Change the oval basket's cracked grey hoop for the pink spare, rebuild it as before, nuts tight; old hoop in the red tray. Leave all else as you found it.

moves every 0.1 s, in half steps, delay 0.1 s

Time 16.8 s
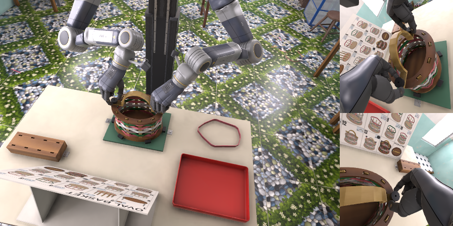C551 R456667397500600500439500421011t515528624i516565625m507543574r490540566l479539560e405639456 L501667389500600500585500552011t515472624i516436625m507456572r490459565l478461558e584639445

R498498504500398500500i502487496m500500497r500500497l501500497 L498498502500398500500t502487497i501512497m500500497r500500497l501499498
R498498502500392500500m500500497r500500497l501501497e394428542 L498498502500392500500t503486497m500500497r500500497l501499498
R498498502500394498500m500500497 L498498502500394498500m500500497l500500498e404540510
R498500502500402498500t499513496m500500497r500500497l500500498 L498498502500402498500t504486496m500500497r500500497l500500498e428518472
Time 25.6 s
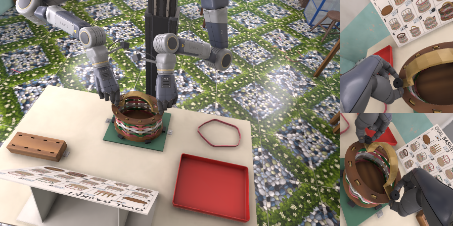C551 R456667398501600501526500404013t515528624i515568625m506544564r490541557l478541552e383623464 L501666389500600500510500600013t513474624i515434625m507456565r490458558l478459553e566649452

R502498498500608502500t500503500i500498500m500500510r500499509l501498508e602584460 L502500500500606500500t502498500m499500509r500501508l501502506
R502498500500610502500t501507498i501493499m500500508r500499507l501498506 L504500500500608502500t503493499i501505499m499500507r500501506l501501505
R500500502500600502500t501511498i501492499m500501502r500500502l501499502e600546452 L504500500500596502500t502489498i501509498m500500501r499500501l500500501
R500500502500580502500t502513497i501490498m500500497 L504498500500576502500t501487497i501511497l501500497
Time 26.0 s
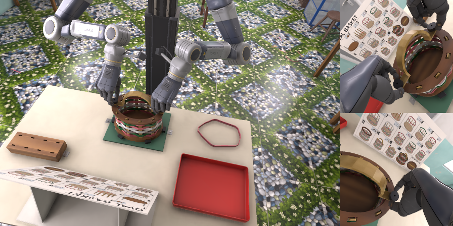C551 R456666398501600501451501413011t514529624i516565624m506543571r490540564l478539558e405638455 L501667389501600500577500564011t516472624i516435624m506457572r490459564l479461558e585637444

R500500502t502513497m500500497 Lr500500497l501500498
R500500502500488502500t502514497i501489497m500500497r500500497l501501498 L500498498500486500500t499489497i502511497m500500497r500499497l501499498
R498500500500442500500i502488497m500500497l501501498e444482526 L498498500500442498500m500500497l500499498
R498500500500412500500m500500497r500501497l500501498 L498498500500412498500m500500497r500499497
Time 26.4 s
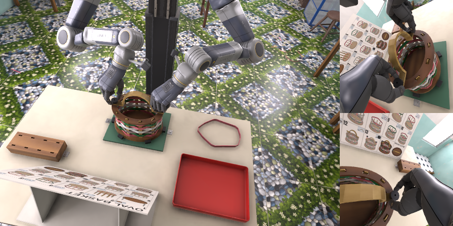C551 R456666398500600500440500420009t514531624i515565625m507544567r490541560l479540554e404638455 L501667389500600500584500554009t517470624i516436624m507457567r490459560l479460554e585637444

R500500502500396500500m500500497r500501497l500500498e396444546 L500498498500396500500t499493499i501507499m500500497r500499497l500500498
R502500502500392500500 L502498498498392500500t499494499i500505499m500499498l500499498
R502500502500396498500t501514496m500501498r500501498l500501498e406410530 L502498498498396500500t500492498i500506498m500499498e402542512
R502500502500402498500 L504500500500402498500t501490497i500508498e424518474
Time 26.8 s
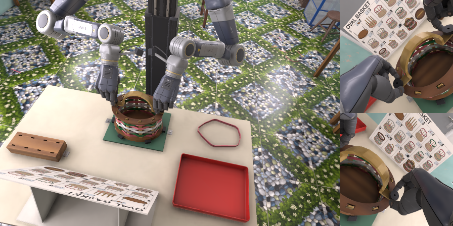C551 R456666398499600501511501401009t515530624i516565625m507544563r490542557l479541552e383623463 L500666389500600500525500597010t514471624i516436625m507456564r490458557l478459552e566649452

R502502502500410498500 L504500500500410498500t502489497i501509498m500499499
R502500502500424498500 L504498500498424500500t502489497i501511497e452494442
R502500500500440498500 L504498502498440500500t502487497i502512497
R504500500500466498500 L502498502500466500500i502513496
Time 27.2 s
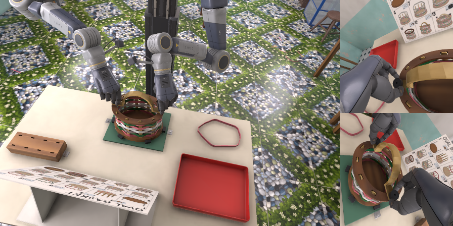C551 R456666398500600500566500425009t515531624i516565625m507545562r490542556l478542551e374603460 L501666389500600500464500593010t515470624i516436625m507455563r490457556l478459551e555649442

hold
hold
R504500502500502500500t499512496r500501499 L504500502500504500500t501492498i500507498r500499499
R504500502500514500500t500506499i501494499 L504500502500516500500t501496499i500504499
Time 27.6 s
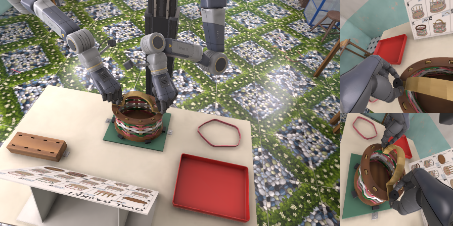C551 R456666398500600500573500432009t515531624i516565625m507545562r490542556l478542551e373602459 L501666389500600500455500589009t515470624i516436625m507455563r490457556l478459551e555649441

R504500502500532502500t501500500i500501500r500499500 L506498504500532500500t499500500i500499500r500501500
R504500502500556502500t501498500i500502500r500499501 L506500504500556500500t499501500i500498500r500501500
R504500502500576500500t501497500i500503500 L504500502500576500500t499502500i501497500
R504498500500588500500t501497500i500502500e554596506 L504498502500586500500t498502500
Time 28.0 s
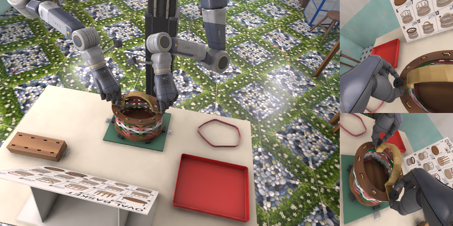C551 R456667398500600500549500413012t515529624i516567625m507545562r490542556l478542551e378615464 L501667389500600500485500599013t516472625i516434625m507455563r490458556l478459551e560651451

R500498498500594502500 L502496500498592500500e560488530
R502498498500598502500t501500500i500499500m500500501 L500498500498598502500i499502500m500501502r500501502l500501501
R502498498500604502500t500499500i500498500m500499505r500499504l500499501 L500500502500604500500i499501500m500501506r500503503
R502500500500606502500t500503500i499496500m500499512r500498510l501497509e608562452 L502500502502606500500t500498500i498502501m500501511r500502510l501502508
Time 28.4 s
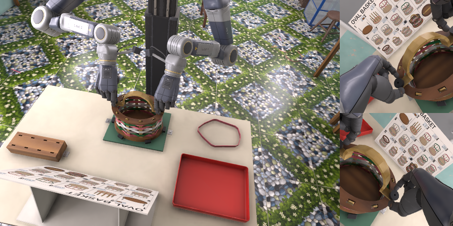C551 R456666397501600500481501402015t516527624i516568625m507545563r490542557l478542551e396634459 L501666389501600500552500585014t515474625i516433625m507455564r490459557l478459552e576645451

R502500504500596502500t499501500i499496500 L502498500502594502500i499499500
R500500504500570502500t500503499i500498499 L500496500500566504500t501492499i501505499m500500505r500499505l501501505
R498500504500514502500t501508498i501493498m499500500r500501500l500501501 L498496502498512504500t501486497i502511497m500500498r500499498l500499499
R498500504500460500500t501513497i502488497m500500497r500500497l500500497e460486514 L498498504500460500500t501484495i502514496r500500497l500500497
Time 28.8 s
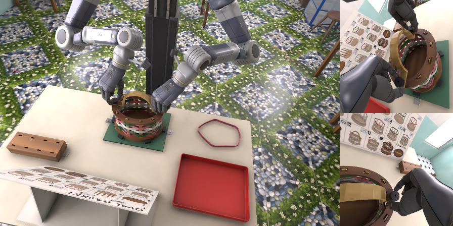C551 R456666397500600500430501429011t515528624i515566625m507544574r490540566l479539559e409640453 L502667389500600500590500543010t516471625i516435625m507456573r490460566l479461559e585637444

R498498504498422500500t501514496i502487496l501500497 L496498506500422500500m500500497r500500497
R498498502498400500500m500500497r500500497l501500497e400450544 L496498504500402500500t502486496m500500497r500500497l501500498
R498498502500392500500m500500497r500500497l501501497 L496496502500394500500t504486496m500500497l501499498
R500498504500394500500m500500497e402414534 L498496500500394500500m500500497r500500497l501499498
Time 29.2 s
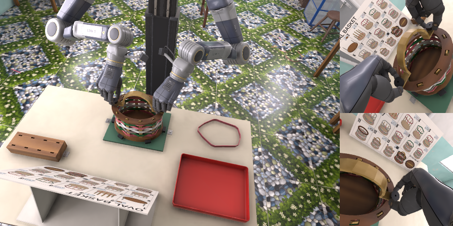C551 R456666397500600500483500401009t516530624i516564625m506544571r491540563l479539556e390630461 L502666390500600501551500586009t513470624i516436625m507456569r490460562l479461555e571648454

R500500502500404498500m500500497r500500497l500500498 L500498500500402500500m500500497r500500497l500500498e424522488
R500500502500412498500t500512497i502487496m500500497r500500497l500500498 L500500502498410498500e448504454
R502498502500420498500 L500500502498420498500t505485496m500500497r499499497l500500498
R502498500500430498500m500500497r499501498l500501498 L500500500500430500500
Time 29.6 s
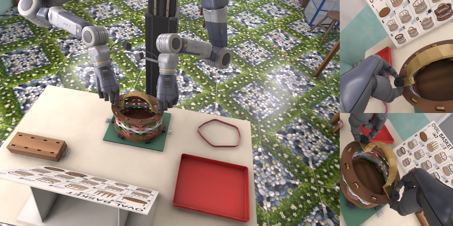C551 R456667398499600500551500414008t516531624i516565625m507544567r491540559l479540553e375609462 L501666390500600500483500599009t513470624i516436625m507456566r491460559l479460553e558650448

R500498500500464498500t500506498i500493498m500500499r500500499l500500499 L500498500t503493498i501506498m500500499r500500499
R500498500500516500500t500500499i499500500m500500501r500500501l500500501 L500496500498514500500t499500500i500499500m500500502r501501501l500500501e508500502
R502500502500554500500t500499500i500502500m500500502 L500498502500554498500t500502500i500499500m500500502
R502500500500576500500t500498500i500503500 L502500502500574500500t500502500i500497500e534508560
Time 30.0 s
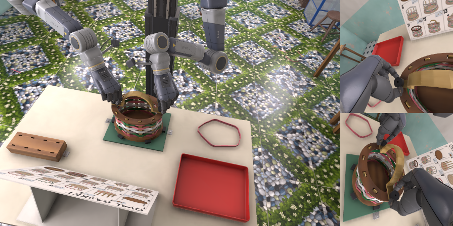C551 R456667398500600501560501420010t516529624i515566625m507544566r491540559l479540553e375609462 L501666389500600500473500596011t513472624i516435625m507456565r491460558l479460552e558651448

R502498500500586500500 L500498502500584500500t500502500i500497500e544500556
R502498498498596500500 L500498500498596500500e566484524
R502498498498604502500i500501500m500500507r499500507l500499506 L502500500498604500500i500501500m500500501r500500501l500500501
R502498500500608502500t500505499i500496499m500500506r499500506l500499505 L506502500500606500500t501501500m500500504r499500503l500500502
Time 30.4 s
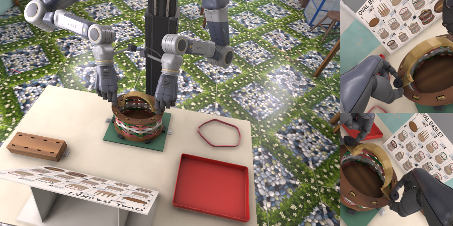C551 R456666397501600500497500400013t515528624i516568625m507544567r491540559l479540554e390630461 L501666389501600500538500592015t513474624i515432625m507456566r491460558l479460553e572648453

R502500502502604502500t501509498i501492498m500500501r500501501l500500501e608560450 L506500502502604500500t502496500m499500508r499500508l500501507
R502500504500588502500t501513497i501489498m500500497r500500497 L504498500502586502500i500503501
R502500502500562502500t502513497i501490498r500500497l501501497 L500496500500562502500t502498500i500499500
R502500502500512502500m500500497r500500497l501501498 L500496500500512502500t501494499i500505499m500500501r500499500l501500500
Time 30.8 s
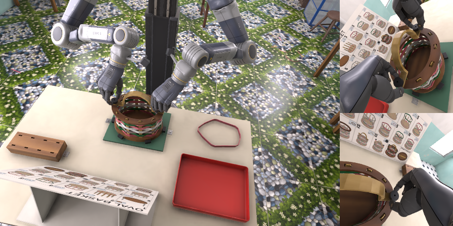C551 R456666398501600500433500425010t514529623i516565624m507543569r490540562l479540556e409639453 L502667389500600500588500547011t515471625i515433626m506456573r490460566l478461559e586636442

R500500502500462500500t503513497i501489497m500500497l501501498e464486512 L500498502500462500500t501489497i501510497m500500497r500500497l501500497
R500500502500424500500m500500497r500501497l500500498 L498500504500424500500t501486496i502513497
R500500500500402500500m500500497r500501497l500500498e402450542 L498498502500402500500m500500497r500500497
R500500500500392500500m500500497l500500498 L498498500500394500500t503487496i502513496m500500497r500500497l501500497
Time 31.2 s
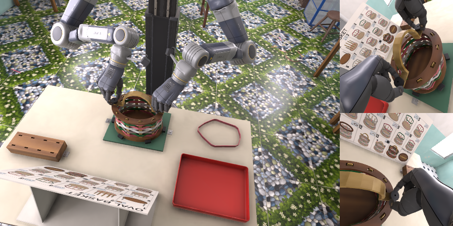C551 R456666398500600500462500408009t515530624i515565624m507543566r490541559l479540553e396634458 L502666389500600500568500573008t514469624i516435625m506456571r490460563l479461557e577645451

R500500502500392500500 L498498500500394498500m500500497r500500497
R500500502500402498500m500501498r500501498l500501499e418408520 L500500502500400498500m500500497r500500497e420524490
R502502502500412498500 L500500502500410500500t504485496i501511497m500500497r500500497l500500498e448506456
R502500502500420498500 L500498500498420500500
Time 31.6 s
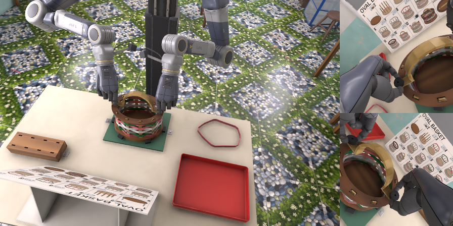C551 R456666398500600500536500407009t516531624i515565624m507544563r490542557l478541552e378615463 L501666390500600501499499600009t514470624i516436625m506456568r490460560l480461554e560651451

R502500500500430500500t499512497i502489497m500501500r499501499 L500498500498430498500m500500497r500499498l500499498
R502500500500460500500t499507498i501494498r500501500 L500498500500458498500t502492498i500506498m500500499l500500499
R502500500500510498500t500501500i500499500m500499500r500499500 L500498500500508500500t500499500i500501500m500500501r500500501l500500501
R504500502500550498500t500499500i500501500m500499500r500499500 L502500500500550500500t500502500i500499500e528506540
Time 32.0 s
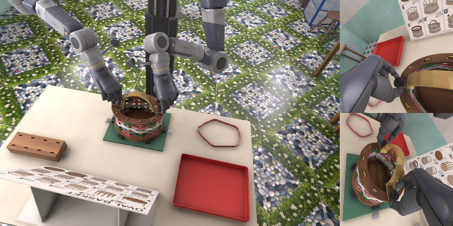C551 R456666398500600500568500427010t516530624i515565624m507545563r490543556l478541551e374604460 L501666389500600500462500592009t513470624i516435625m506456565r491460558l479460553e556650445

R504500502500574500500t500498500i500502500 L502500502500574500500t500502500i501497500
R502500498500586500500 L502498502500584500500t500502500e542502554
R500498496500598502500e572596486 L502498500498594500500e564486524
R500498498500606502500i500502500m499499511r500499510l501498508 L504500500498602500500t500499500i500501500
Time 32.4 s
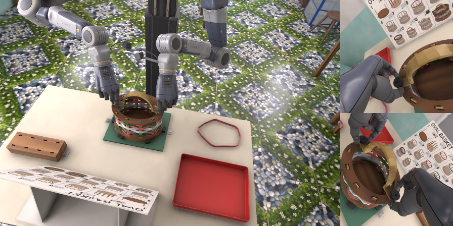C551 R456666398501600500520500402013t515528624i515568625m507544563r490541556l478541551e385624462 L501666390500600500517500598013t514473624i516433625m506456567r491460559l479461554e566650455

R502498500500610500500t500498500i500500501e604580456 L504500502500606500500i500503500
R502498500500608502500t500502500 L504500502502606500500t501496500i498500501m500500508r499499507l500500506
R502500502500592502500t500499500i500497500 L504498500500590500500t501497500i499502501
R500502504500568502500i500495500 L502496498500566502500t501497499i499502499m500500506r500499505
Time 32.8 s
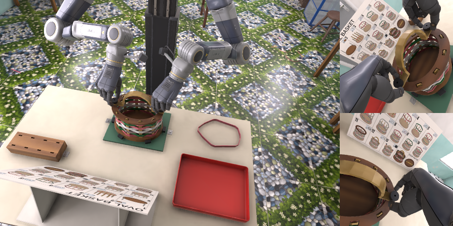C551 R456666397501600500445501417013t515527624i515568625m506543573r490540566l479539559e406638454 L501667390501600500581499558012t515472625i515433626m506457571r490460563l479461557e584638445

R498500504500518502500t500501500i500497500m500501501e516502488 L500498500500516502500t501491498i501507498m500500499r500500499l500500499
R498498504500466500500t500507499i500494499m500501499r500500498l500500499 L498498502500466500500t501487496i502512496m500500497r500500497l501500497
R498498504500428500500t501512498i502490497m500500497r500500497l500500497e426472532 L498498504500428498500t501486496i502512496m500500497
R498498504498404500500t501513497i502488496 L498498504500404500500i502513496m500500497r500500497l501499497
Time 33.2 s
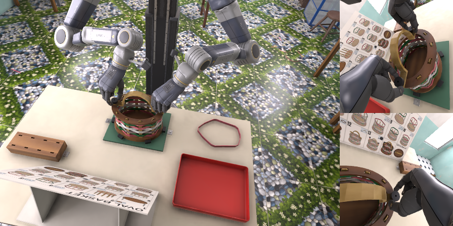C551 R456666397500600500445501417010t516529624i515566625m506544573r490540565l479539559e402636455 L502667389500600500581500558009t515469624i516434625m506456572r490460564l479461557e582641448

R498498504498394500500t500513497i502486496m500500497r500500497e394434546 L498498500500392500500m500500497r500500497
R500498502500392500500t500513496m500500497r500500497l501501498 L498496500500392500500t503486496i501512497m500500497l500500498
R500498502500400500500m500500497l501501498 L500498500500400500500m500500497r500500497l500500498e418526496
R500500502500410498500m500500497r500500497l501501498 L502500502500410498500t504486496m500500497l500500498e444506462
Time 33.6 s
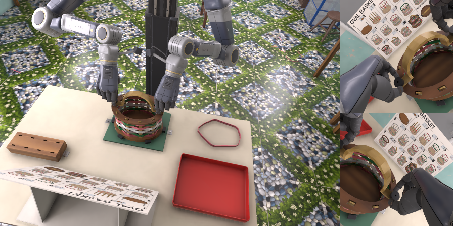C551 R456666398499600500519501402009t516531624i515565625m506543569r490540561l479540556e381620463 L501666390499600501518499598009t514470624i516435625m506456568r490460561l479460555e563651454

R500500502500420498500m500500497l500500498 L502500502498418498500
R500498500500430498500m500500497r500501497l500500498 L500498500498428498500m500500497r500499498l500499498
R500498498500446498500 L500498500500444500500
R500498498500472498500m500501498r500501498l500501498 L500498500500470500500
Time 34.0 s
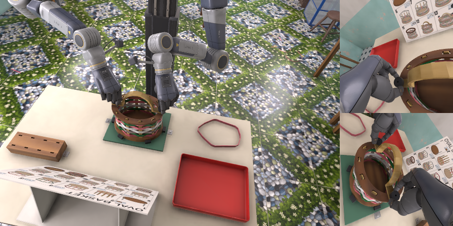C551 R456667398500600500564501424008t516531624i515565625m506543566r490541559l479540553e374605460 L501666390500600500467500594009t515470624i516435625m507456565r490460558l479460553e556650446

Lm500499498r500499499l500499499
hold
Rt499513496m500501499r499501499l500501499
R502498500500506500500t499508498i501492498r500501499 L500498500500504500500t502492498i501507498
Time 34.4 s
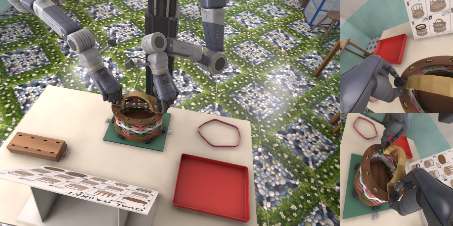C551 R456666398500600500573500432009t517530624i515565625m506544564r490541557l479541552e373600458 L501666390500600500455500589009t515469624i515435625m507455563r490458557l478458551e554649442

R502498500500520500500t500501500i500499500m500499500r500500501l500499500 L500498500500520500500t500499500i500501500m500500501e514500508
R502498502500538500500t500499500i500501500m500499501r500499501l500499501 L502498500500540500500t500501500i500499500
R502500502500562502500t501498500i500503500 L502500502500562500500t500502500i500497500e532510552
R502500500500578502500t501497500i500503500 L502498502500578500500t500502500
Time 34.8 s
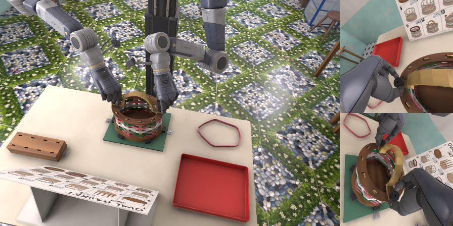C551 R456666398500600501557500418011t516529624i515566625m506544564r490541557l478541552e376610462 L501666389500600501475499597012t515472625i515434625m507455563r490458557l478458551e558651449

R502498500498588500500 L502498502498588500500e546500550
R502496500498594500500 L502498500498592500500i501500500
R502498500500600502500t500501500i500499500m500500501r500500501l501500501e588582464 L504500500500598500500t499498500i500502500
R502500500502606502500t499501500m500499505r500498503l500500503 L502500502502606500500t500498499
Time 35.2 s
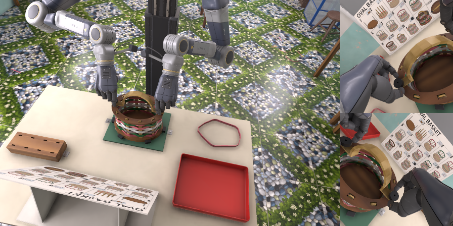C551 R456666397501600500494500400015t517526624i515568625m506544564r490541557l478541552e391630460 L501666389501600500540500592015t515474625i516432625m507455563r490458557l478458551e572648453

R502502502502602502500t498501500m500500510r500499508l501498507e606556450 L504500502502602502500t500496500i499503501m500501511r500502509l501503508
R504502506500588502500t500506499i501495499m500500508 L504498500500588502500t501500500i500503500
R502500506500552502500t500511498i501491498m500501502r500501502l501499502 L500498500500552502500t500495499i500504499m500500508
R500500504500496502500t501515496i502487496m500500497r500500497l501500497 L498498502500496502500t501490497i502509497m500500499r500499500l500499500
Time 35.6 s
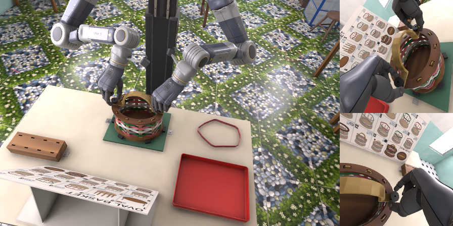C551 R456666397501600500432500427011t515529624i516566625m506543573r490540565l479539559e409639452 L502666389501600500589500545011t515472625i515433626m507457573r490460564l479461558e585637443

R498500504500446500500r500500497l501500497e448480520 L498500504500448500500t501486496i502513496r500500497l501500497
R498498504500414500500i501488497m500500497r500500497l501500498 L498498506500414500500m500500497l501500497
R498498504500398500500m500500497r500500497l500500498e396442544 L498496504500398500500t502487497m500500497r500500497l501500498
R498498502500392500500m500500497l500500498 L496496500500392500500t503487497m500500497r500500497l500500498
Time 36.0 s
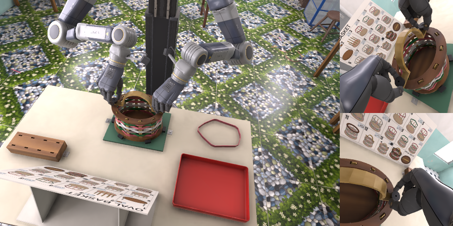C551 R457666397500600500469500405008t516531624i516564625m506544569r490540561l479539555e393632459 L502666389500600500562500578008t513469624i516436625m507457570r491460562l479461556e574647453

R498500502500394500500m500500497r500501497l500500498e406408532 L498498500500394498500t504487497m500500497l500500498e410532506
R498500502500404500500 L500500502500404498500t505486496m500500497r500500497l500500498e438512472
R498500502500414498500t499512497m500500497r500501498l500501498 L500500502498414500500
R500500502500424498500 L500500500498424500500m500500497r499499498l500499498
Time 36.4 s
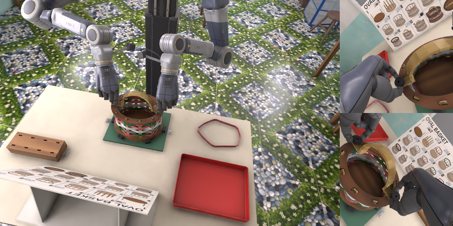C551 R456666398499600500534500406008t517531624i515563625m506544566r490540558l479539553e379617462 L502666389500600501501499600008t513470624i516436625m507456567r491460560l479461554e562651452

R498500500500436498500t499510497i502490497r500501499 L498500500500436500500t505488497i501509498
R498500498500478498500t500504499i501496499m500500501l500500501 L498498500500476498500t502495499i501504499m500500499r500500499l501500500e488492468
R498500498500528500500t500499500i500501500r500500501l500499501 L498498500500526498500t500501500i501500500m500500502r501501501l500501501
R502500502500562500500t500498500i500502500 L500500500500562500500t500502500i500499500e532510550
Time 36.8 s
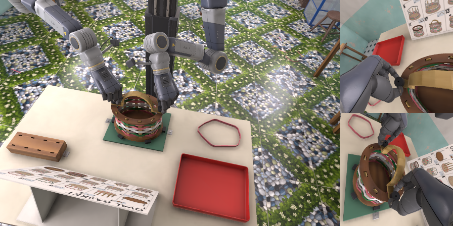C551 R456666398500600500566500425009t517530624i516564625m507544564r490541557l479540552e374605460 L502666389500600500465500594009t513470624i515435625m507456564r490460558l479460552e557650446

R500500500500580500500t500497500i500503500 L500500502500580500500t500503500i500498500r500500501e538508562
R498498498498590500500 L500498500498588500500t500502500i500498500e550498546
R500498498500598502500 L500498500498596500500
R502498498500606502500t499500500i499499500m500500503r500500502l501500502e596588460 L504500500500604500500t501501500i500501500m500500502r500500502l501500502
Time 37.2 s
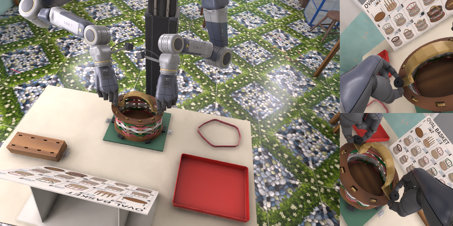C551 R456666398501600500520500402013t517527624i516567625m507544565r491541558l478539553e382620463 L501666389500600500516500599013t513473624i516433625m507456566r491460559l479461553e563651454

R504500500500608502500m500500504 L506500500500608500500i500502500
R504500502500600502500t498500500i499497500m500500509r499499508l500500506e604554452 L506500500500600502500t502499500i499504500m499500508r499500507l500500506
R504502504500582502500t499501500i501500500 L504498500500580502500t502497500i500501500m499500506
R502500504500548502500t500506499i501496499m500500504r500500504l500500503 L502496500500548500500t502493499i501505499m500500503r499499503l500500503
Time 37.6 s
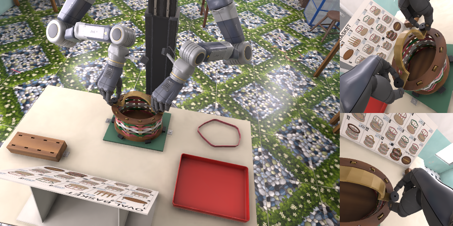C551 R456666397501600500439500420013t515526624i515566625m507543571r490540563l479539557e407638452 L501666389500600500584500554013t514473624i515434625m506457571r490460564l479461557e584638444

R500500506500496500500t501511498i502491498m500500497r500501498l501501498 L500498502500496500500t501488497i501510497m500500497r500499498l500499498
R498498504500448500500t501514497i502487497m500500497r500500497e448482520 L498500504502450500500t501491497i501509497r500500497l501500497
R498498504500414500500t500510498i501490498m500500497r500500497e412460534 L498498504500416500500t501491498i501509498m500500497r500500497l501499497
R498500502500398500500t500511497i501489497m500500497r500500497l500500498 L498498502500398500500t502490498i501510498m500500497r500500497l501499498
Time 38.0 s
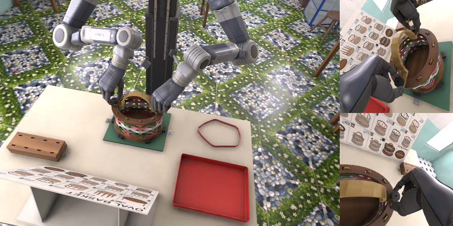C551 R456666397500600500450500413009t516530624i516564625m507543571r490540563l479540556e399635456 L502667389500600500577500563009t514470624i515435625m506457570r490460563l479461557e580643449

R498500502500392500500t499513496i501488496m500500497l500500498e396426544 L498496500500392500500t502489497i501511497m500500497l501499498
R498500502500394500500m500500497r500500497l500500498 L500498500500394498500t503486496i501512496m500500497r500500497l500500498
R498500502500404498500m500500497r500500497l500501498 L500500500500404498500t504486496m500500497l500500498e432516478
R498500502500414498500m500500497l500501498 L502500500498414498500i502510497m500500497r500499497l500500498
